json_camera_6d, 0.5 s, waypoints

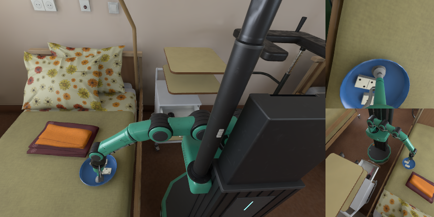R -351 396 909, -22 75 62, -87 14 -48, 0. Camera 904, 6 -76 -64
{"arm": {"position": [-0.351, 0.396, 0.909], "rotation": [0.446, 0.647, -0.619, -0.867, 0.140, -0.479], "gripper": 0.000}}

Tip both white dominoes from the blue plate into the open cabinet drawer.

{"arm": {"position": [-0.349, 0.367, 0.884], "rotation": [0.444, 0.650, -0.616, -0.867, 0.137, -0.480], "gripper": 0.000}}
